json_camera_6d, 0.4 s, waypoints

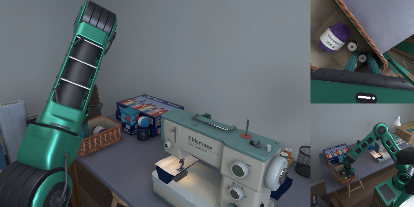R -331 194 1075, 0 94 34, -3 34 -94, 38. Camera 574, 0 -94 -34
{"arm": {"position": [-0.331, 0.194, 1.075], "rotation": [1.000, 0.007, -0.025, -0.026, 0.344, -0.938], "gripper": 0.038}}

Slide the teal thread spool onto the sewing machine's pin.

{"arm": {"position": [-0.331, 0.189, 1.073], "rotation": [1.000, 0.007, -0.026, -0.026, 0.345, -0.938], "gripper": 0.000}}
